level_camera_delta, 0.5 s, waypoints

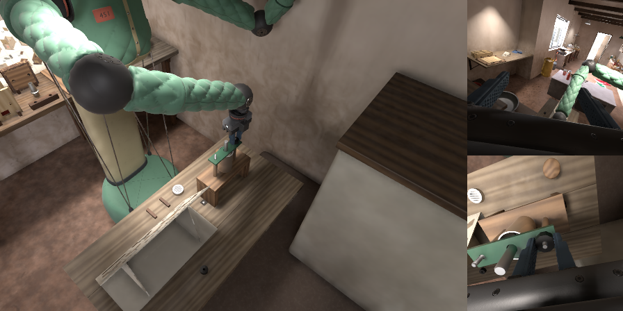R 58 835 796, -1 100 0, 69 1 72, 28. L 293 229 1036, -22 7 -97, -98 0 22, 110. Camera 1084, 5 76 65, 100 -6 0

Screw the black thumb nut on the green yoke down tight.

R500500500499625500473 L500500500
